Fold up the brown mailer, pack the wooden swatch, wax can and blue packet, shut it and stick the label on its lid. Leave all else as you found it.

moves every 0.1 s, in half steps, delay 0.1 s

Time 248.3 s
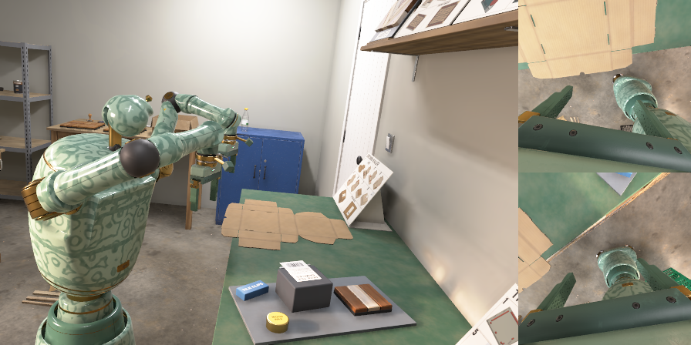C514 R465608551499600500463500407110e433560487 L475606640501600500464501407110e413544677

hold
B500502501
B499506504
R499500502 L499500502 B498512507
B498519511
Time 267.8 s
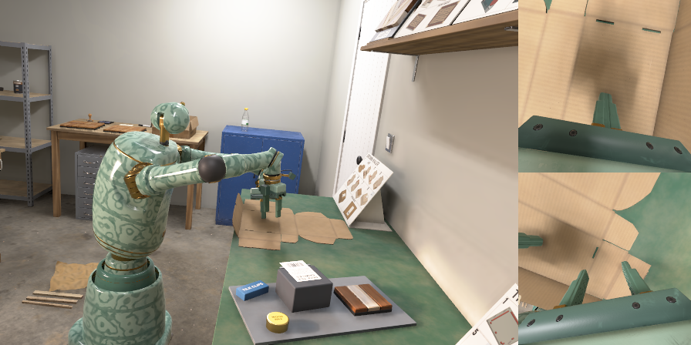C514 R528636624512599506550499414060e469584571 L519658668511592462401512500000e478619749

R564508470509566496500
R562512472509562496500
R554528476509552498500
R544550483506536500500
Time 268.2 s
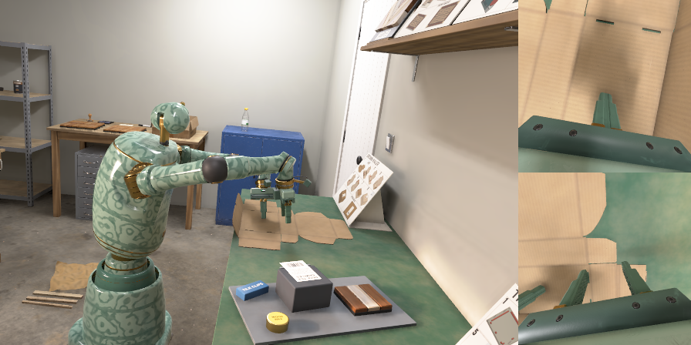C514 R541639618516598507508506400060e472586575 L519658668511592462401512500000e478619749

R527578493502520499500
R510594501
R501576504
R501546504
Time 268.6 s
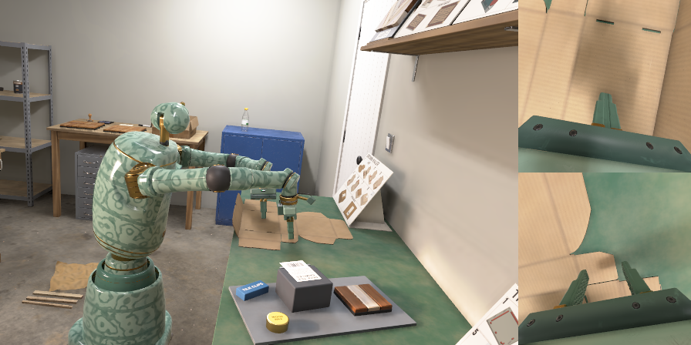C514 R544655617517598506498506400060e475595575 L519658668511592462401512500000e478619749

R501526502e500504500
R502518501
R502514507
R501514513
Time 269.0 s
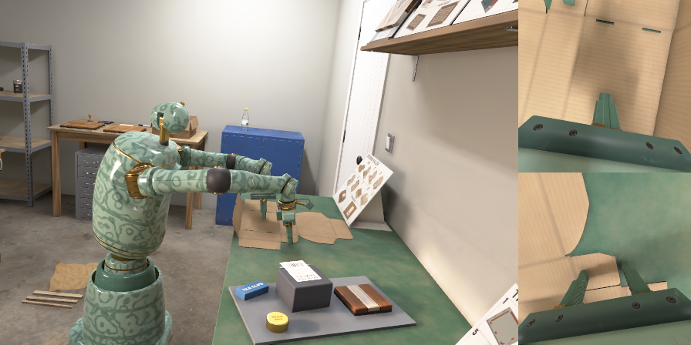C514 R544657618518598506498506400060e475595576 L519658668511592462401512500000e478619749

R502514521
R501514525
R501516519
hold
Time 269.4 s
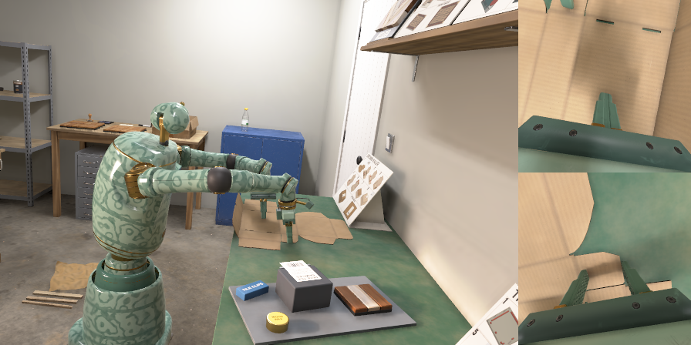C514 R544657620518598506498506400061e475595577 L519658668511592462401512500000e478619749

hold
R502512515
R501508519
hold
hold
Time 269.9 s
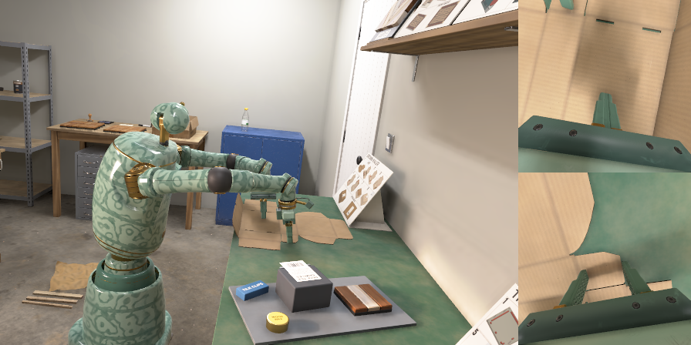C514 R544657620518598505498505400062e476595578 L519658668511592463401512500000e478619749

R501508519
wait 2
R503498513
R501488511
R503474511
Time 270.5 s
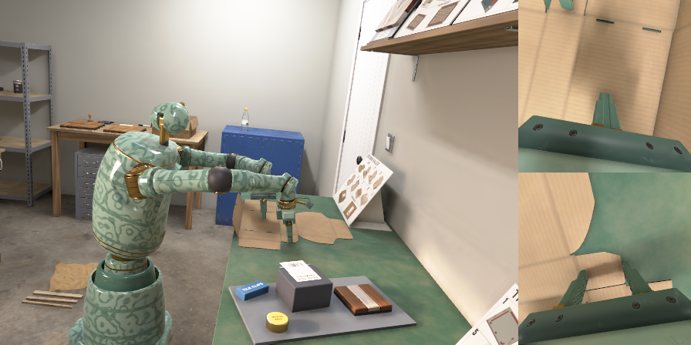C514 R544657620517598505498505400063e475594578 L519658668511592462401512500000e478619749

R502466517
R503462526
R503460534504498499490
R503462540506498500500
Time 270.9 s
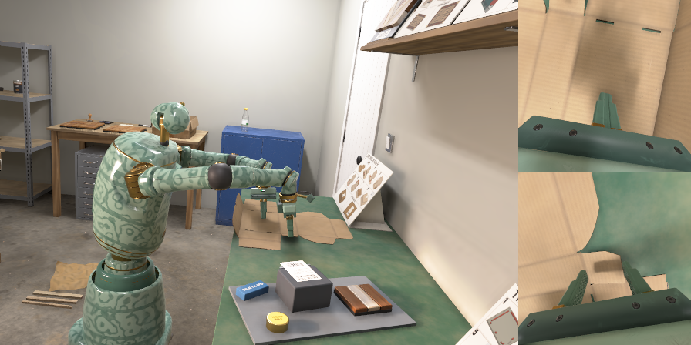C514 R544649622517598505498505400063e475590580 L519658668511592462401512500000e478619749

R504468547508500500484 L500534494
R502478552512500501500
R502490559514498502491
R502504561516498502500
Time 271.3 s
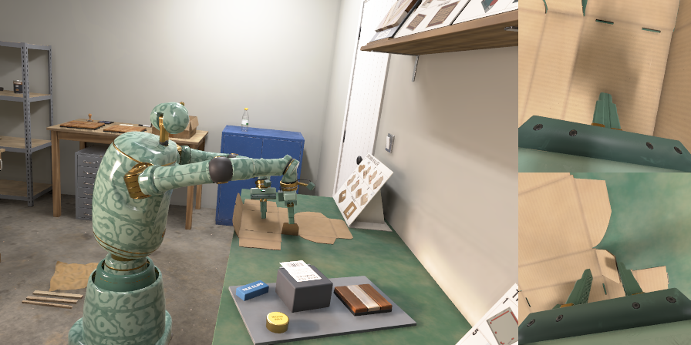C514 R544639629518598508498508400039e476587585 L519658668511592462401512500000e478619749

R502518559518500503494
R504532553522500502500
R502542544526500503500e507526491
R503552534526498503500
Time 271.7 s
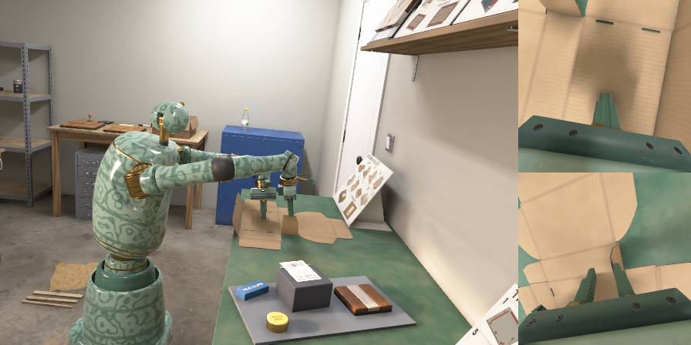C514 R544638642518596520499521402030e477589587 L519658668511592461401512500000e478619749

R503558528524498503500
R503538528524500503500
R502536523520500501500
R502538517515500500500
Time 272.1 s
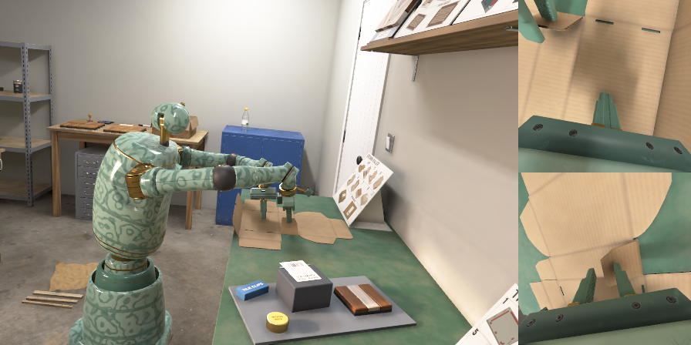C514 R544648648516592536499537407032e478597584 L519658668511592462401512500000e478619749

R501532511
R503500497495500496497
R503468482481502493500
R504454464470504488500
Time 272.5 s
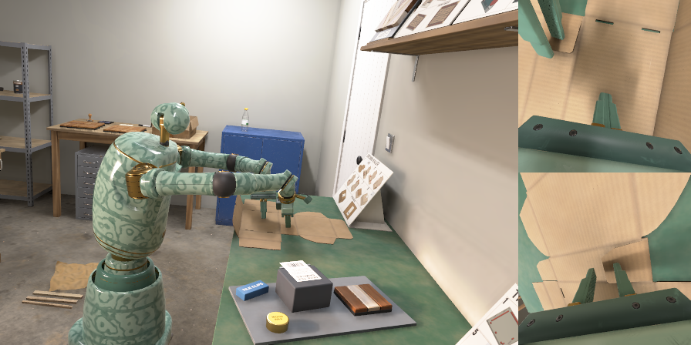C514 R544650648518591537499538407029e478596583 L519658668511592462401512500000e478619749

R505460454463506484500
R508476448464504486500
R510494449470502490494e491468504
R513502447474500491500e492476500
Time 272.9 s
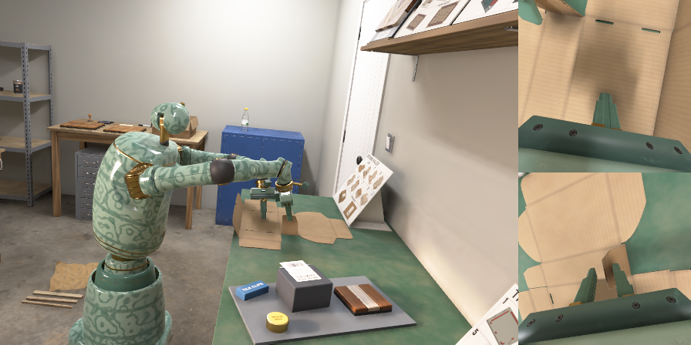C514 R544643639529595513499514401024e475587584 L519658668511592462401512500000e478619749

R511502451475500491476
R509502469485500496500
hold
R505504495498502499500
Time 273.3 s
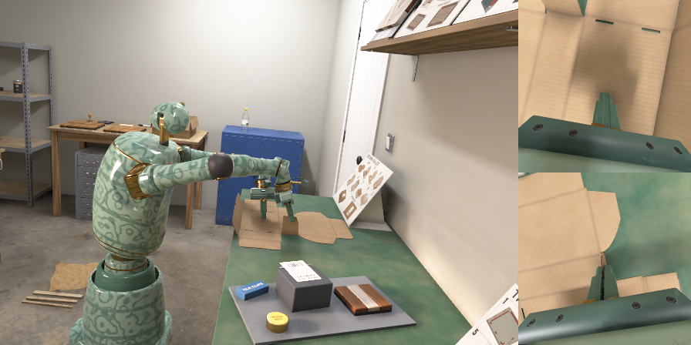C514 R545643632534594500500500400002e474584584 L519658668511592462401512500000e478619749

hold
hold
R495500496500500500504
R482496497
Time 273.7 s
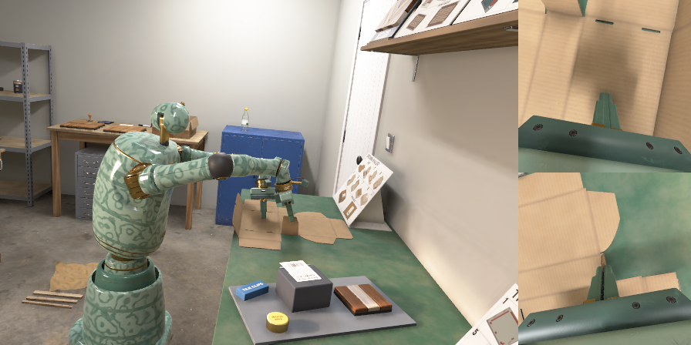C514 R545643632534594500499500400002e474584583 L519658668510592462401511500000e478619749

R468492497
R457494498
R448498500499500504504
R444504501499498504500
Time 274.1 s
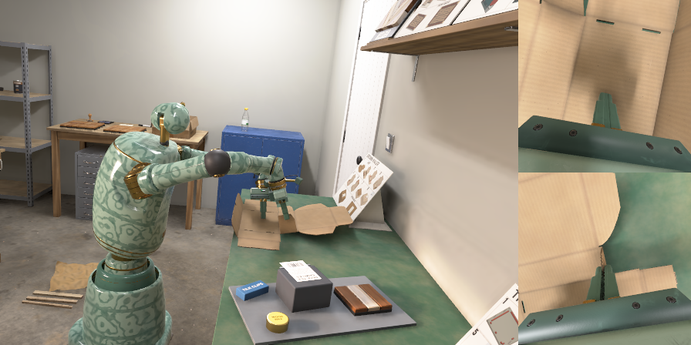C514 R537641631536593499498500400003e471580578 L519658667510592462401511501000e478619749

R442514500
R442522500
R444532501
R448538500
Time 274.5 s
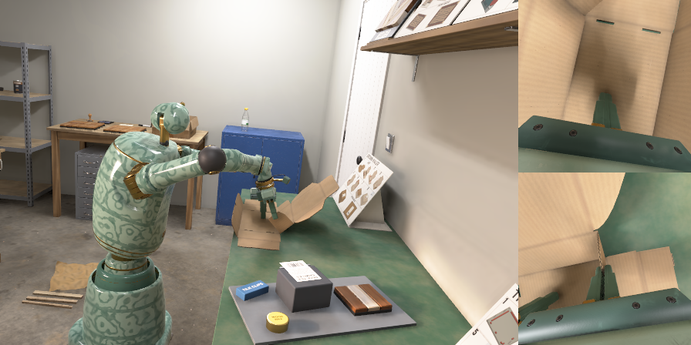C514 R526643631536593500498500400003e467577573 L519658667510592462401511501000e478619749

R454544500
R463546500
R473546499e504506501
R482542499
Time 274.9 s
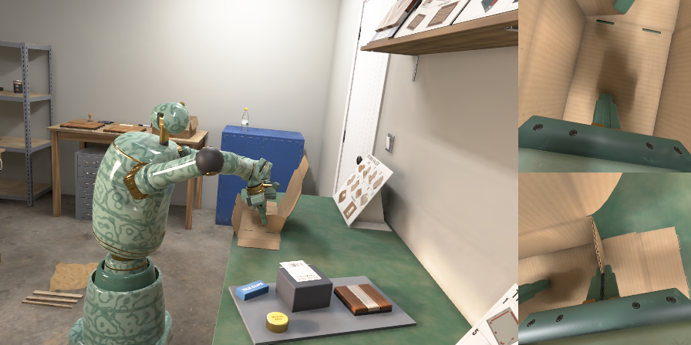C514 R518651631535593500498500400003e467578571 L519658667510592462401511501000e478619749

R492538500
R498534499
R502526499
hold
